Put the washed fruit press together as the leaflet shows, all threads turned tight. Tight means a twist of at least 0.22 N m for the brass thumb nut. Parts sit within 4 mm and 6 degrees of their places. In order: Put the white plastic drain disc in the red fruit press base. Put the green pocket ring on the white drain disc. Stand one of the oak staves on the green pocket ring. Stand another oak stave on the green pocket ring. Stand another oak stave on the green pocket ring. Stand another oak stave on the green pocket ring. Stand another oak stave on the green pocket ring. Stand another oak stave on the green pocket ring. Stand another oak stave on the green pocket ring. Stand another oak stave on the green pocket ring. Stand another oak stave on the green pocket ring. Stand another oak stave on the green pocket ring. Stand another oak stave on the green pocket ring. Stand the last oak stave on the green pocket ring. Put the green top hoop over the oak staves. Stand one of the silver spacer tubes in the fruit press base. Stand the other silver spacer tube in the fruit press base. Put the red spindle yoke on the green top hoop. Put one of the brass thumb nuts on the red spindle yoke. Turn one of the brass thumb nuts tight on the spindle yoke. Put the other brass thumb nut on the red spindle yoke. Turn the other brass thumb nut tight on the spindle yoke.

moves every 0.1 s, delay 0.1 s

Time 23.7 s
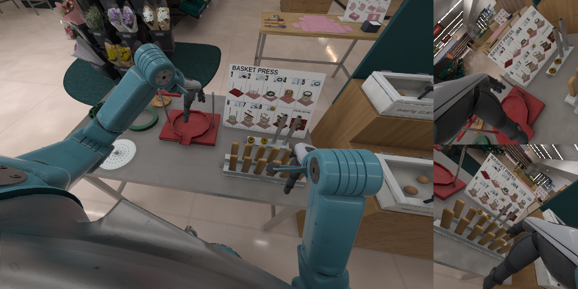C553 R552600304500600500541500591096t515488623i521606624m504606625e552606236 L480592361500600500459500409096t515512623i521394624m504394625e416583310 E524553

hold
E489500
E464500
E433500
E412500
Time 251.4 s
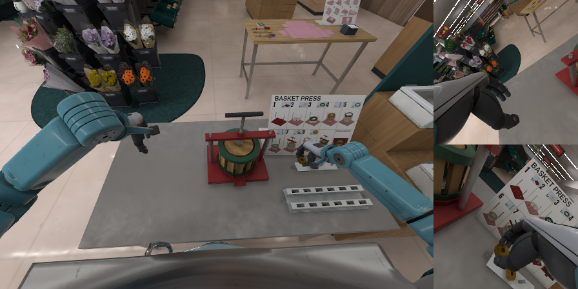C553 R591643342500600500491500600026t515525624i524566625m506567625e616585250 L445594326500600500527500404043t515482624i524425625m506424625e392577273 E497553

R467455489500498500500
R467455489499497500500m500494498
R466455490499497500500
R465456491500497500500
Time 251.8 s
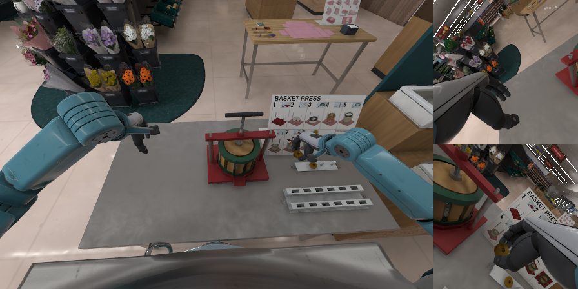C553 R577624338501600500488500599026t515525624i524566625m506567625e618583252 L445594326500600500527500404043t515482624i524425625m506424625e392577273 E497553

R465456491500497500500
R464457492499497501500
R463458492499497501500
R461459494500497500500
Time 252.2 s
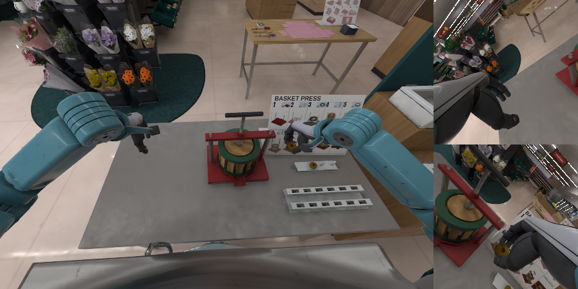C553 R562606334500600500484500599026t515525624i524566625m506567625e614583261 L445594326500600500527500404043t515482624i524425625m506424625e392577273 E497553

R460460495500497500500
R459461497
R457463500499497500500e468491548
R453468504500497500500e471479549
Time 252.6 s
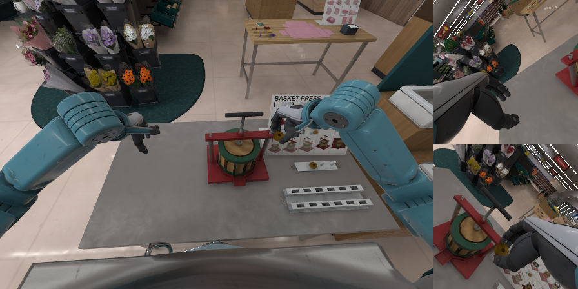C553 R544590333500600500480500598026t515525624i524566625m506567625e602582280 L445594326500600500527500404043t515482624i524425625m506424625e392577273 E497553

R451473508500497500500e474470548
R450479511500497500500e473466544
R449482515500497500500e472464538
R449487519500497501500e467470531
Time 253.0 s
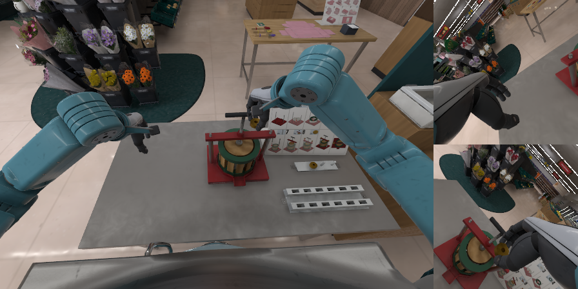C553 R523580337501600500476500597026t515525624i524566625m506567625e590569298 L445594326500600500527500404043t515482624i524425625m506424625e392577273 E497553

R449493521500496501500e462482524
R450504522500495501500e460494516
R453514522500496501500e463501509
R463530519501497501500e473510501
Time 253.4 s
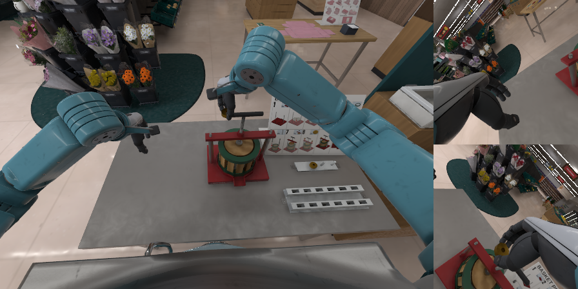C553 R503581346501600500471501596026t515525624i524566625m506567625e573563306 L445594326500600500527500404043t515482624i524425625m506424625e392577273 E497553

R473543514501497501500e483518495
R483550509e490527489
R490550505t500513497
R496542502
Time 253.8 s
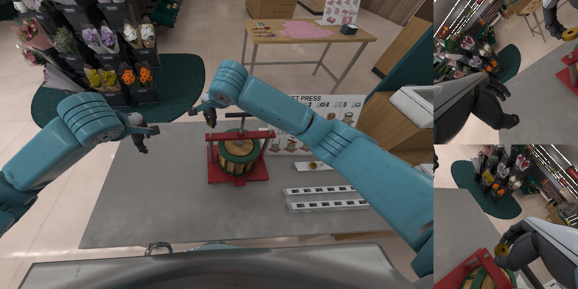C553 R494600350501600500469500595026t515525624i524566625m506567625e567572303 L445594326500600500527500404043t515482624i524425625m506424625e392577273 E497553

R499529501
R501515500
R501506500
hold
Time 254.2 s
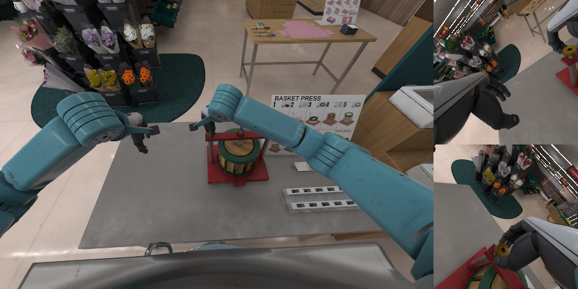C553 R494608351501600500469500595026t515525624i524566625m506567625e568576301 L445594326500600500527500404043t515482624i524425625m506424625e392577273 E497553

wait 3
R500501501
R499502501
R499503500
R500504500
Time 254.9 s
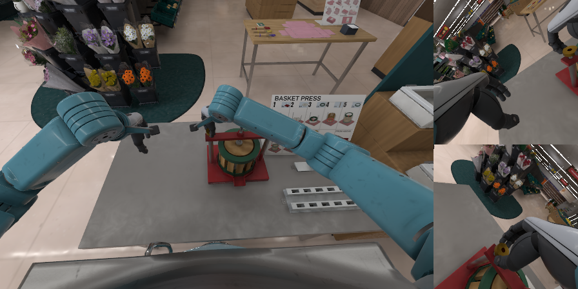C553 R493609351500600500469500595026t515525624i524566625m506567625e568576301 L445594326500600500527500404043t515482624i524425625m506424625e392577273 E497553

R500505500
R500506500
R500506500
R500505500
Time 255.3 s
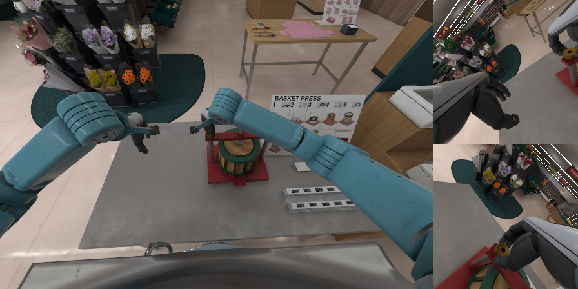C553 R493611351501600500469500595026t514525624i524566625m506567625e568577300 L445594326500600500527500404043t515482624i524425625m506424625e392577273 E497553

R500500500
hold
hold
hold
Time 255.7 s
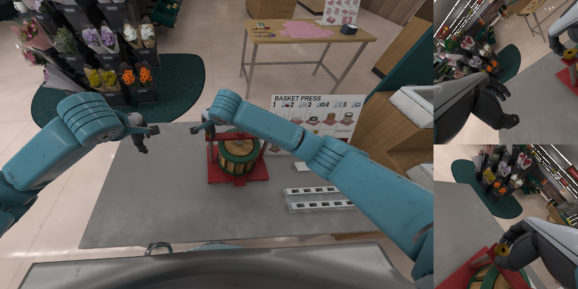C553 R494611351501600500469500595027t514525624i524567625m506567625e568577300 L445594326500600500527500404043t515482624i524425625m506424625e392577273 E497553

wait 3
Rt501506499i500498500m500497499
R500499500t500499500i500501500m500501500
hold
Rt500498500i500502500m500502500
Rt500498500i500502500m500502500
R500498500t500497500i500503500m500503500
R500488500t500496500i500505500m500505500
R501476500t501499500i500503500m500502500
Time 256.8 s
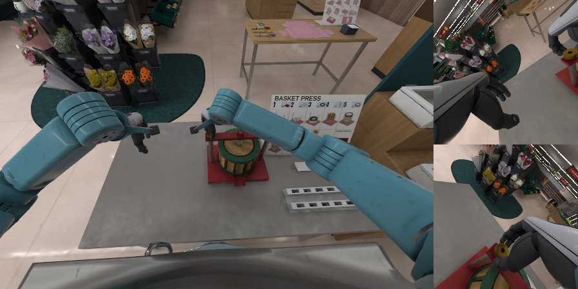C553 R494609351500600500469500595035t514521625i524570625m506571625e568576301 L445594326500600500527500404043t515482624i524425625m506424625e392577273 E497553

R504462500t501497500i500505500m500504500
R509453501
R518451502
R527455503
